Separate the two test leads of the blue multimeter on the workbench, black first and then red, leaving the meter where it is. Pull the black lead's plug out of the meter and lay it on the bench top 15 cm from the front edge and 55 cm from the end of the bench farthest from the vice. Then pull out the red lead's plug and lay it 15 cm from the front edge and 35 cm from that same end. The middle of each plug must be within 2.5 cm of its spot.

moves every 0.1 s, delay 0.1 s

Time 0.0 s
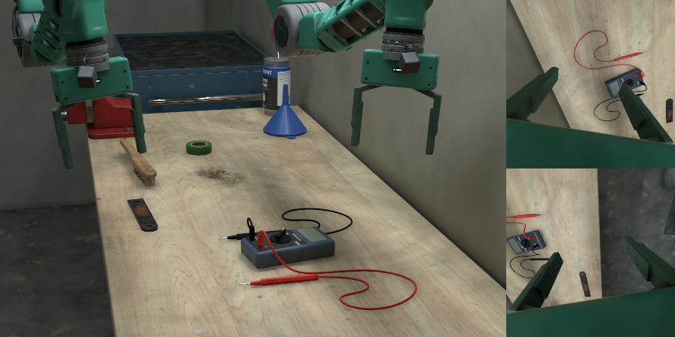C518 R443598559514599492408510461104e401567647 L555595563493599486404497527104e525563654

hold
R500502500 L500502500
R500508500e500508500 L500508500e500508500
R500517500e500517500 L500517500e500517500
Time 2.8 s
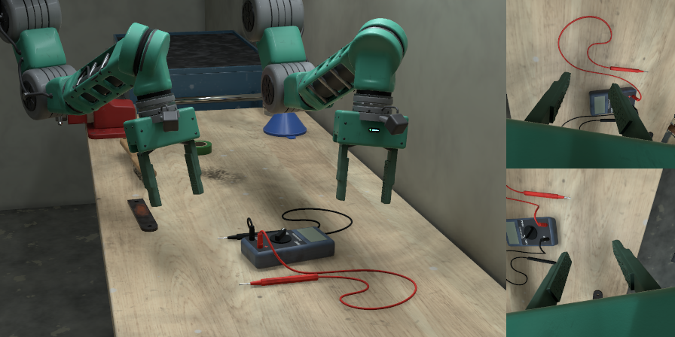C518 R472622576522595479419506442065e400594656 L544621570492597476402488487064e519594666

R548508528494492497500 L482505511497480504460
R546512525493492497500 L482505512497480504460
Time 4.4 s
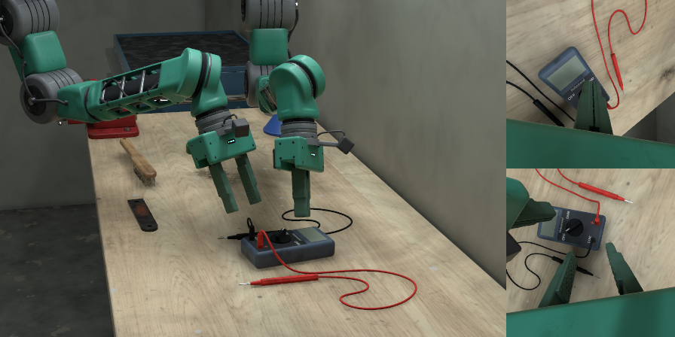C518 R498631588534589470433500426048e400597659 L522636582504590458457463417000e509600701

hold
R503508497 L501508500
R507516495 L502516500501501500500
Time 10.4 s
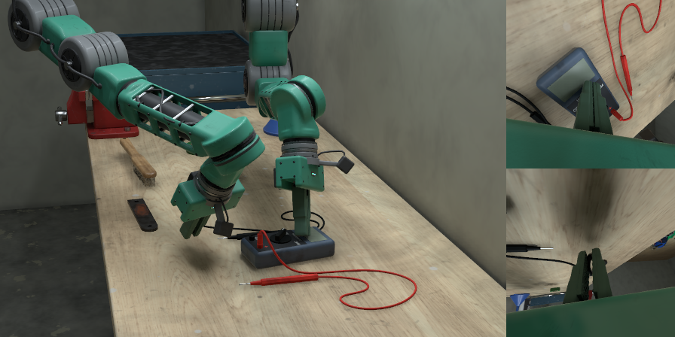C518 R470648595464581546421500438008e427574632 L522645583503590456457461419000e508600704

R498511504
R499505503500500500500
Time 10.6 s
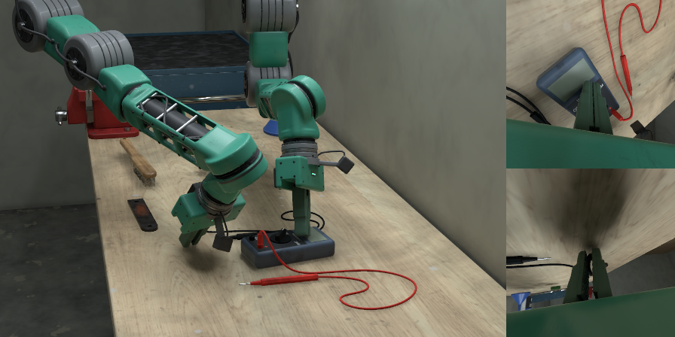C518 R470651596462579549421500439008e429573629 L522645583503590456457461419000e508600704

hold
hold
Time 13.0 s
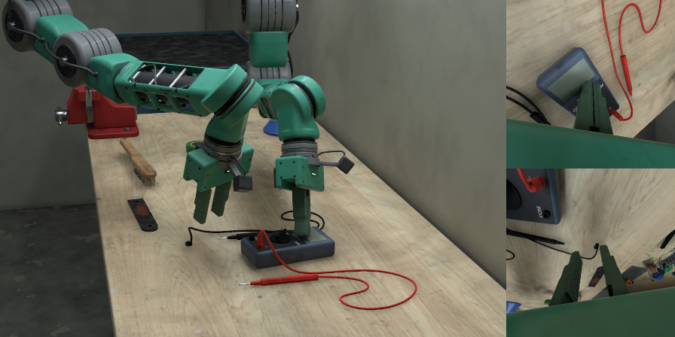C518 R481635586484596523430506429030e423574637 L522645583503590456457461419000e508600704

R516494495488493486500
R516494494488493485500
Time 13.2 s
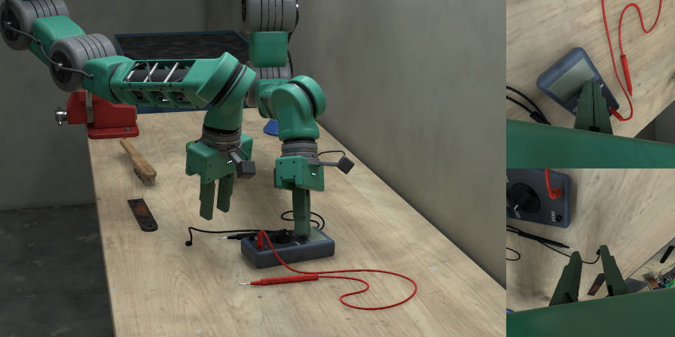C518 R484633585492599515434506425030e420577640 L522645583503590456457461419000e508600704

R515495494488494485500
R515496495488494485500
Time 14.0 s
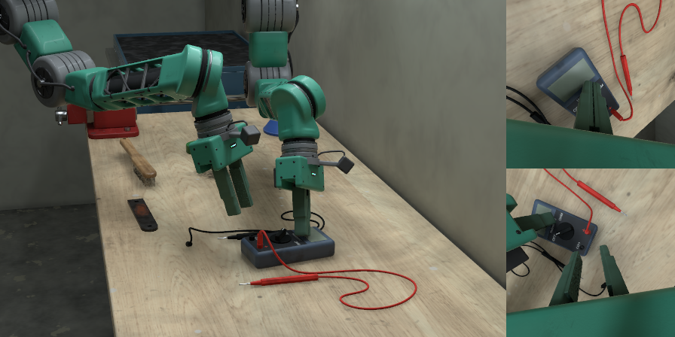C518 R497630579531594484450502413030e408587652 L522645583503590456457461419000e508600704

R505507499496498494500
hold
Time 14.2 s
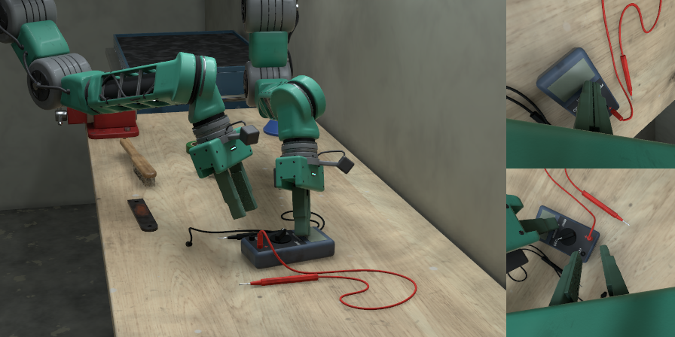C518 R499631578538590480453500412030e405588654 L522645583503590456457461419000e508600704

hold
hold
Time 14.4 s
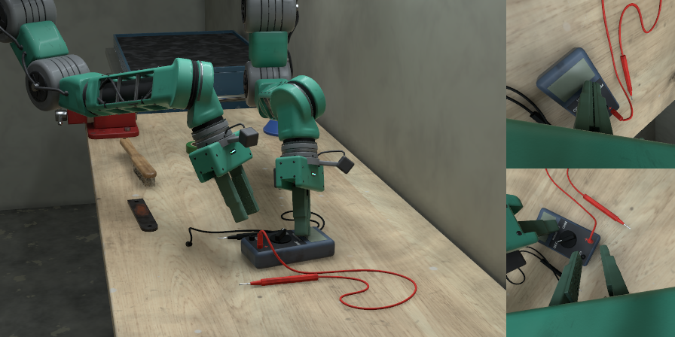C518 R500632577540589479454500411030e405589654 L522645583503590456457461419000e508600704

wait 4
R499502503
hold
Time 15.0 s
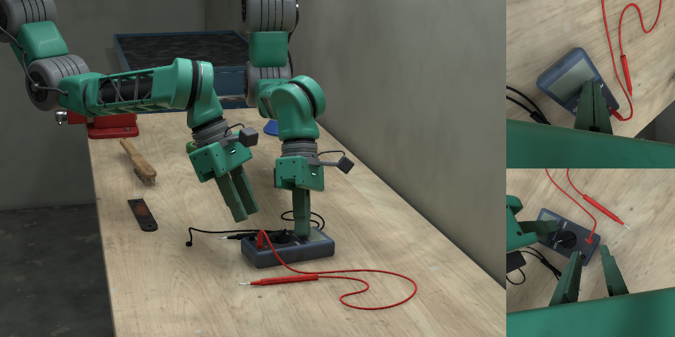C518 R500632577540589479454500411030e405589654 L522645583503590456457461419000e508600704

hold
hold
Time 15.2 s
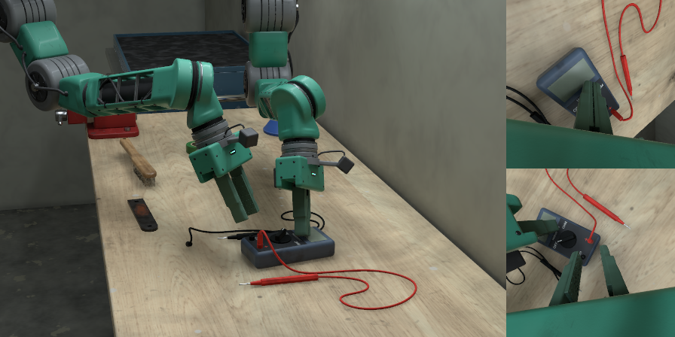C518 R500632577540589479454500411030e405589654 L522645583503590456457461419000e508600704

R503508500
R506516498
R508520498
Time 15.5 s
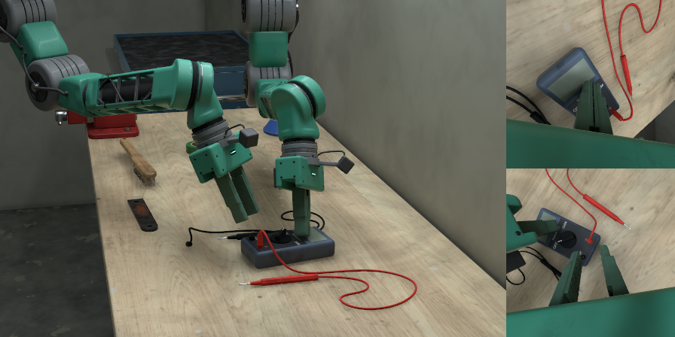C518 R500633577540589479454500411030e405589654 L522645583503590456457461419000e508600704

R508519498500500499485
R507517499
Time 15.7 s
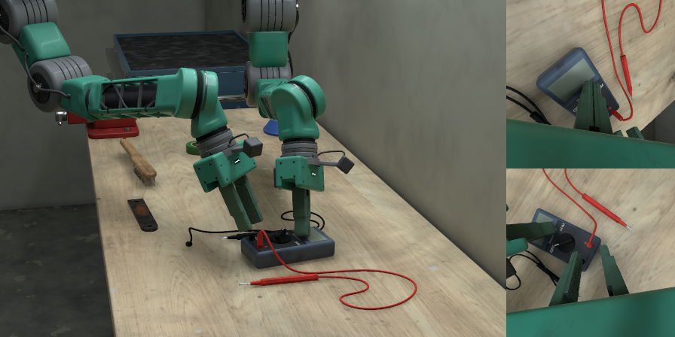C518 R502637576540589479454500411030e406589653 L522645583503590456457461419000e508600704

R505516499
R504511500
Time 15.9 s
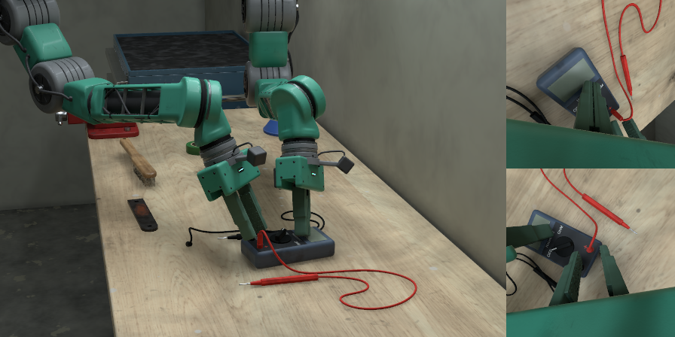C518 R503640575541589479454500411030e407590652 L522645583503590456457461419000e508600704

R502507501
R501503502
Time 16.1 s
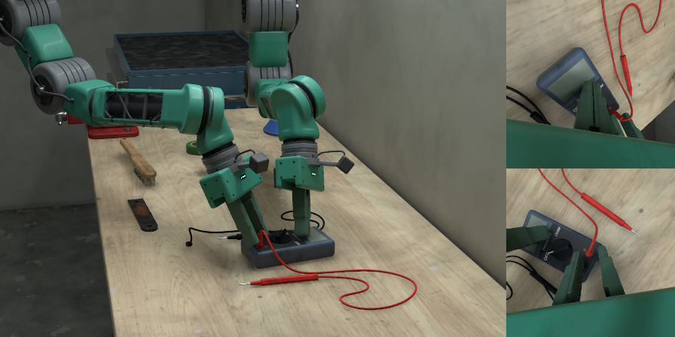C518 R504643575541589479454500411021e408590652 L522645583503590456457461419000e508600704

hold
hold
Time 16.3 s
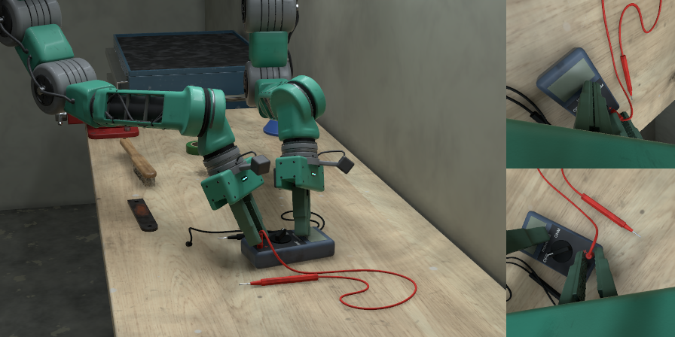C518 R505643575541589479454500411015e408590651 L522645583503590456457461419000e508600704

R499501503500500500485
hold
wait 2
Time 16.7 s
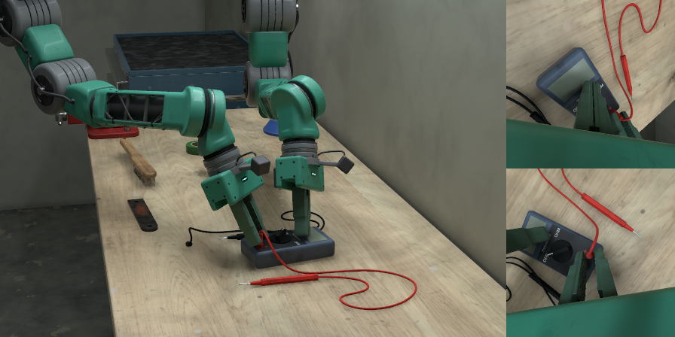C518 R505643575541589479454500411015e408590652 L522645583503590456457461419000e508600704

hold
hold
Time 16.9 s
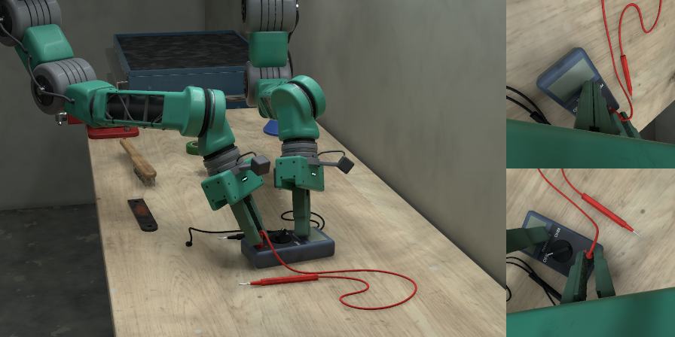C518 R505643575541589479454500411009e408590652 L522645583503590456457461419000e508600704

hold
hold
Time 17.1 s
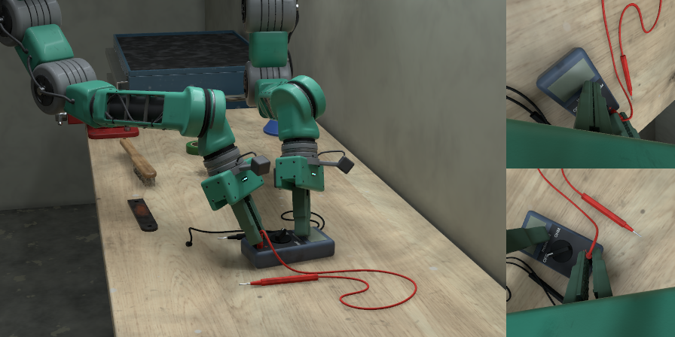C518 R505643575541589479454500411008e408590652 L522645583503590456457461419000e508600704

hold
hold
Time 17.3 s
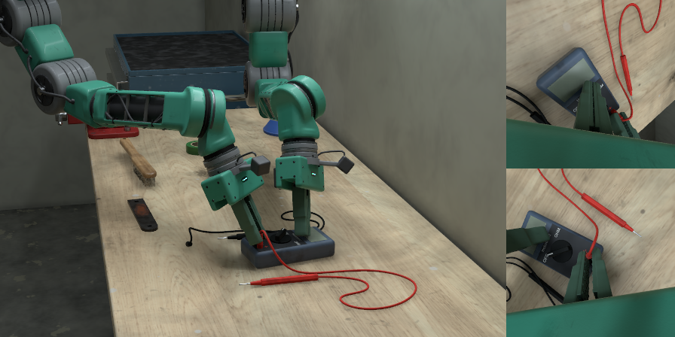C518 R505643575541589479454500411008e408590652 L522645583503590456457461419000e508600704

R499498502
R499495502
R499491502
R499486502
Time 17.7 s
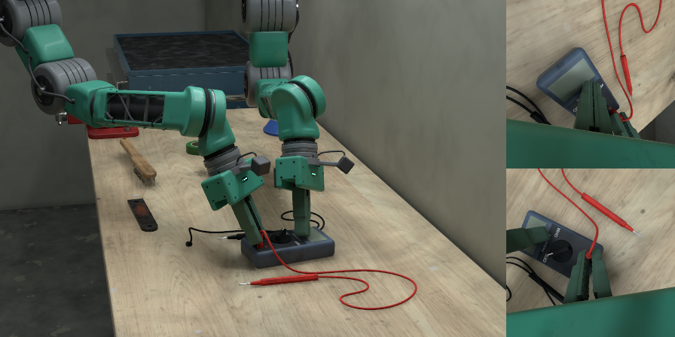C518 R505643575540589479454500411008e408590651 L522645583503590456457461419000e508600704

R500477502
R500472501
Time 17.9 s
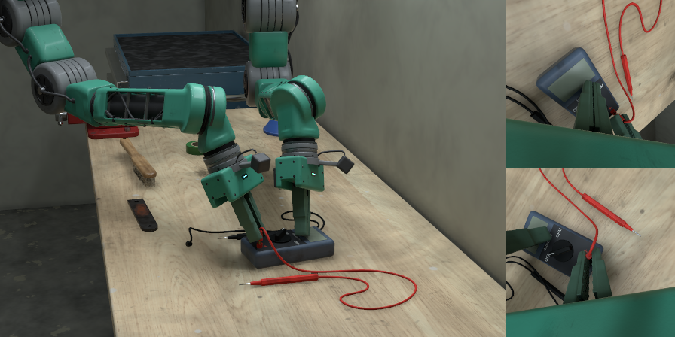C518 R505641575541589479454500411008e408590651 L522645583503590456456461419000e508600704

R499484502
hold
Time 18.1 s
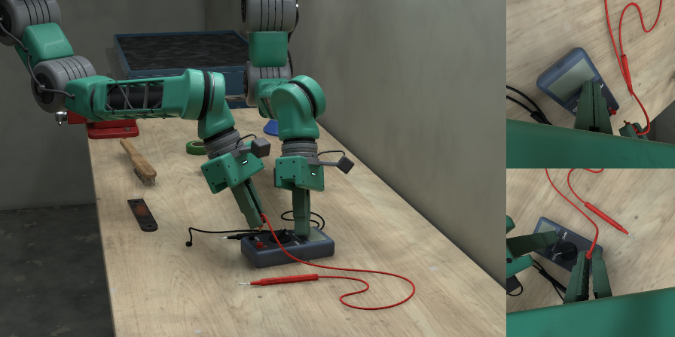C518 R505635575541589479454500411008e408589651 L522645583503590456456461419000e508600704

R499500503 L499522510
hold
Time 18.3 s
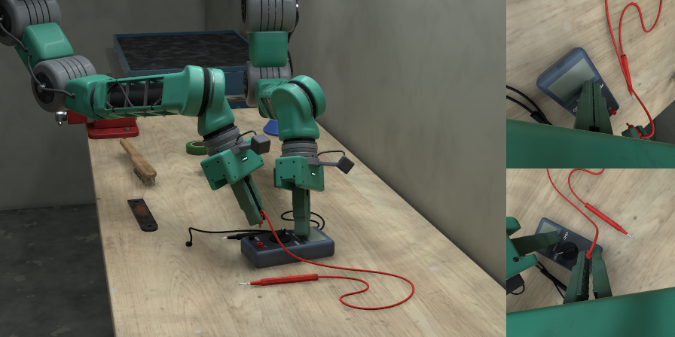C518 R505634575541589479454500411008e409589651 L522645583503590456456461419000e508600704

hold
R499501502
hold
hold
R499501502
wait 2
R497501499500497504500 L500511505
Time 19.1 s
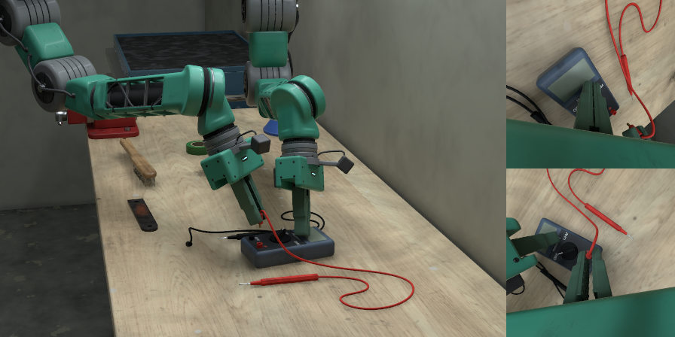C518 R505634575541589479454500411008e409589651 L522645583503590456456461419000e508600705

R494502496499493508500 L501500500
R492502492499490511500 L502487499
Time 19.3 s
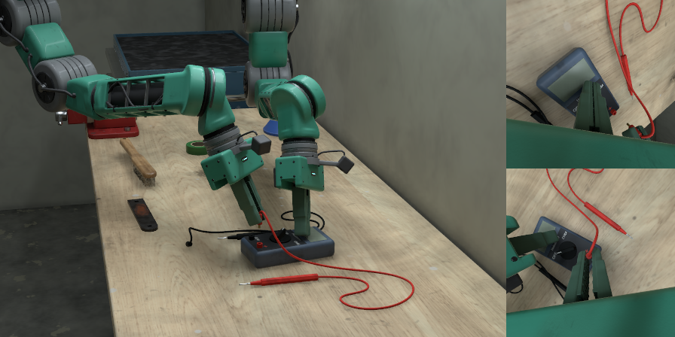C518 R504634574539590479456499410008e409589651 L522645583503590457457462418000e508600704

R490502490499488514500 L504474501
R490501487498487515500 L512464506
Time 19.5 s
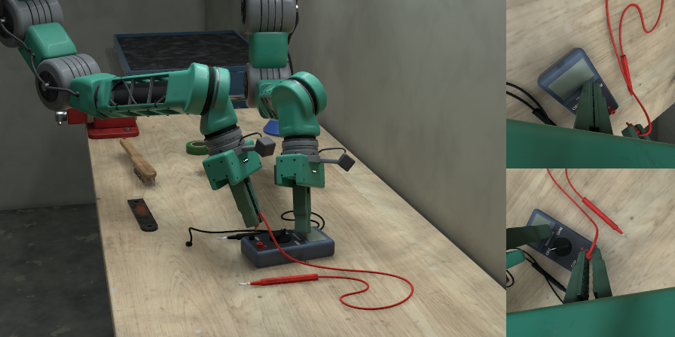C518 R502635573533593482463495407008e411588648 L522642583503591458457464417000e508601702

R489502486498487515500 L520463512
R489503487498487515500 L526464517
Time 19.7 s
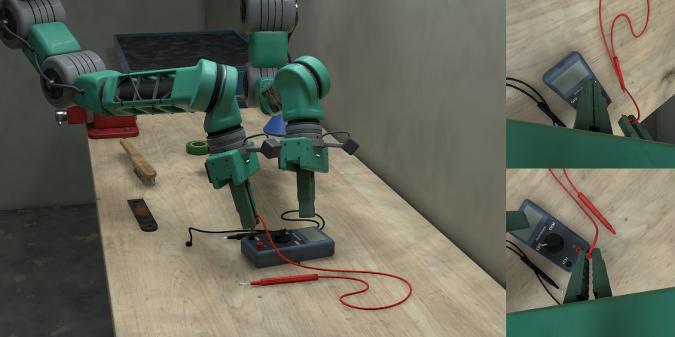C518 R501635570525595483472490404008e415585645 L525635584503591458457464418000e508601701

R488503487498487516500 L527466517
R489502486497487516500 L524472514
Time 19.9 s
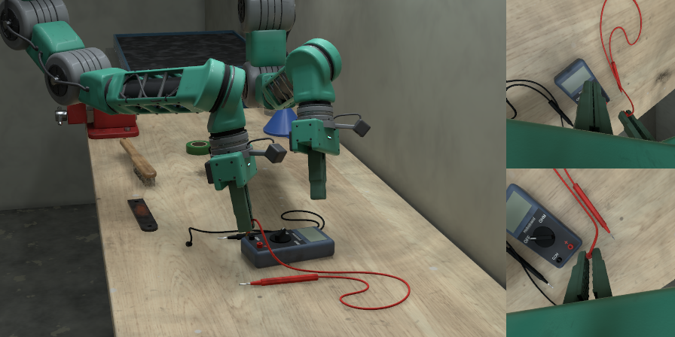C518 R498636567517597484482487403008e417583642 L530628588503591458457463418000e507600702

R489503486498487515500 L519479511
R489503486498486515500 L510488507
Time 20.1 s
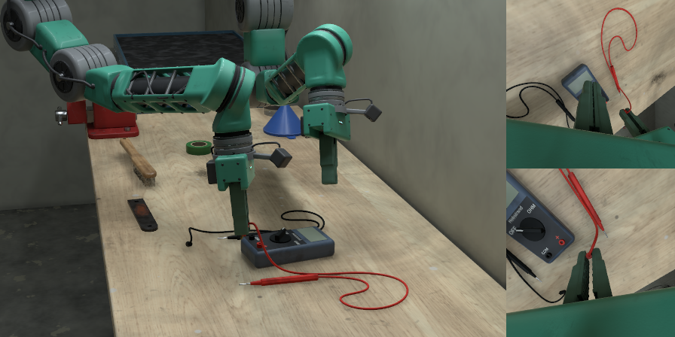C518 R496636565508598483492483402008e420581640 L535623590503591458457463418000e506600701

R488504485498486515500 L504496503
R488504485497487515500
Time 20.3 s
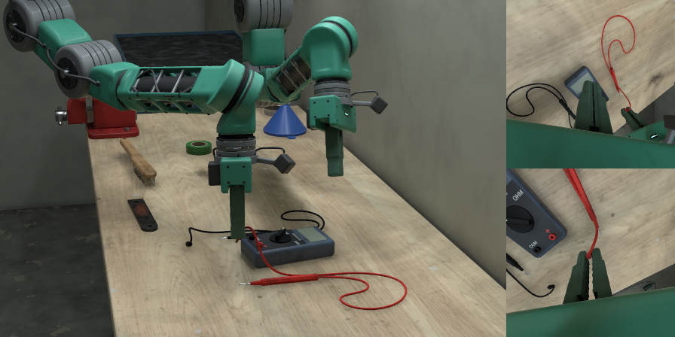C518 R494636562500598482503482402008e423579637 L536620592503591458457464418000e506600701

R488504484498487515500
R489504484498487515500
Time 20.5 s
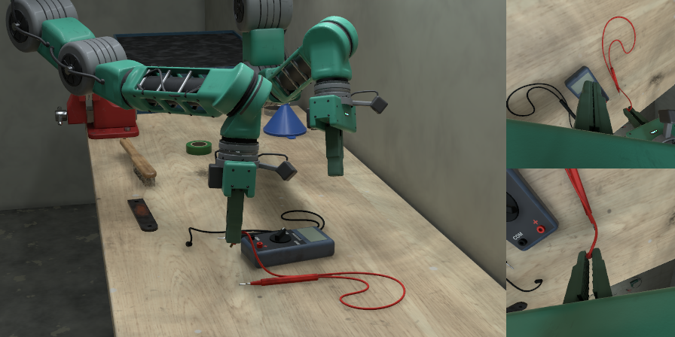C518 R492637559492598480514481403008e426577635 L536620592503591458457464417000e506600701

R489505484498487515500
R489506484497487515500
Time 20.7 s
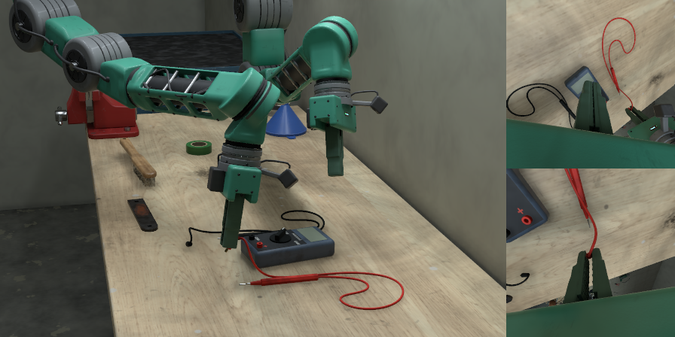C518 R489638556484596478524482405008e428575633 L537620591504591458457464417000e506600701

R489507484497486515500
R489506483498486515500
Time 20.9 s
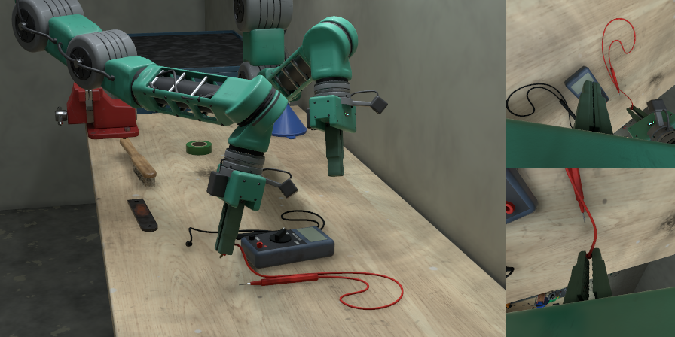C518 R487639553476594475534484407008e431573631 L536621592504591458457464417000e506600700

R489507482498486515500
R489506482498487515500
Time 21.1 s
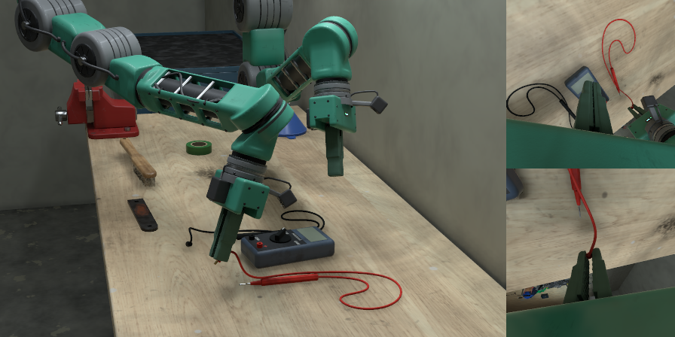C518 R485641549469591471545487411008e433571630 L536621592504591458457464417000e506600701

R490507483497487515500
R491511485497487514500 L500500500
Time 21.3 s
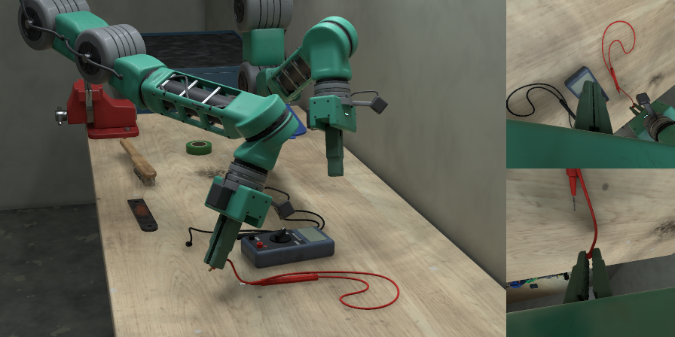C518 R483642546463587467553491416008e435570628 L536621592504591458457464417000e506600701

R493516488498488513500
R495520492498490511500
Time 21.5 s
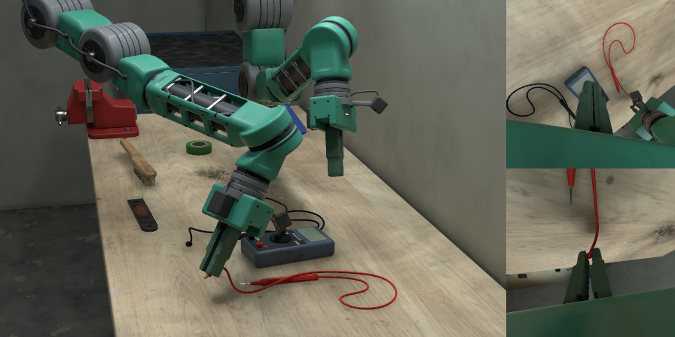C518 R481644543458583462561495421008e438569627 L537620591504591458457464417000e506600701

R497520495499492508500
R499516499499496505500
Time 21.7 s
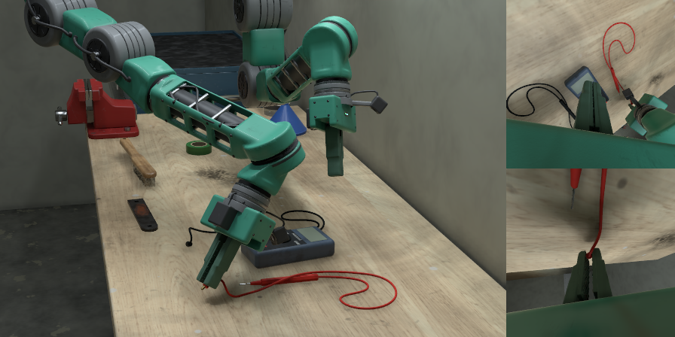C518 R480648541454579459566499425008e440568625 L537620591504591458457464417000e506600700

R500511500
hold
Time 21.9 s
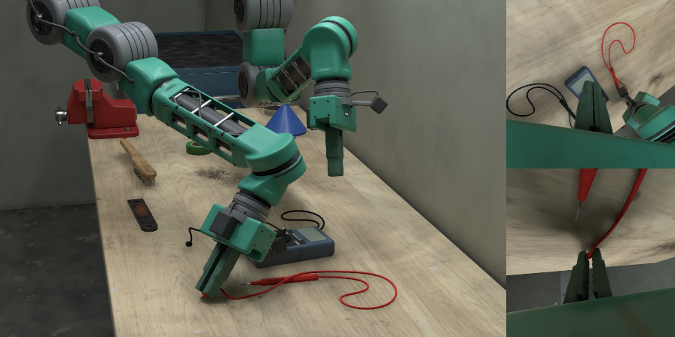C518 R480651541453577457568501427008e441568625 L536620592504591458457464417000e506600700

hold
hold
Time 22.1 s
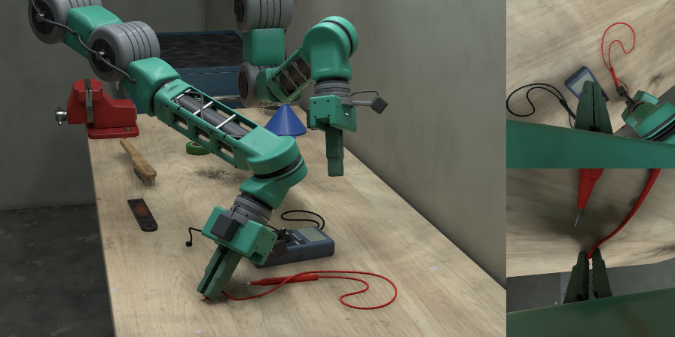C518 R480652541453577457568500426008e442568624 L537620591504591458457464417000e506600700

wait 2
R500500499
R500500498
